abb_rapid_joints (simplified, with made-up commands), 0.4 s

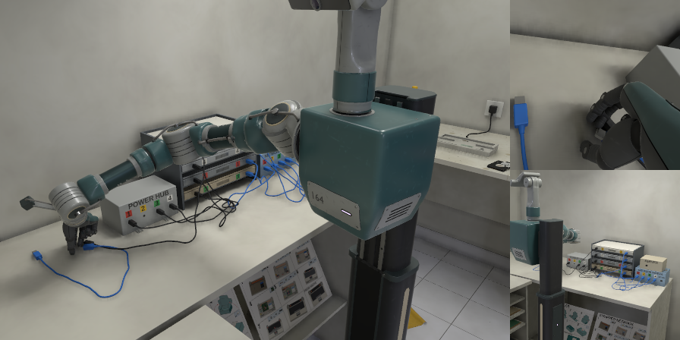R joints 48 67 -62 75 -138 91 -49, 481 -588 17, 16 -9 -98, -48 -88 1, 25, tips 15 27 124, 23 67 125, 6 67 125, -10 40 66, -21 39 60. Torso joints 721. Base. Camera 614 498 639, -52 -76 -38, -82 57 -1
MoveAbsJ [48.2,67.4,-61.5,74.6,-138.0,90.6,-48.7], v10, fine, tool0;
g_MoveTo 24.9;
Set_thumb [15.4,26.8,124.0];
Set_index [23.2,66.8,125.3];
Set_middle [6.2,66.7,125.3];
Set_ring [-9.7,40.3,66.2];
Set_little [-21.4,39.2,59.6];
Set_torso [721.2];
Set_base [0.0,0.0,0.0];

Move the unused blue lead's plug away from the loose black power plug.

MoveAbsJ [45.8,70.7,-61.7,80.4,-136.9,89.8,-47.0], v60, fine, tool0;
g_MoveTo 25.1;
Set_thumb [15.5,26.9,124.0];
Set_index [23.4,67.6,125.4];
Set_ring [-9.7,40.4,66.5];
Set_little [-20.7,39.6,59.1];
Set_base [0.0,0.1,0.0];
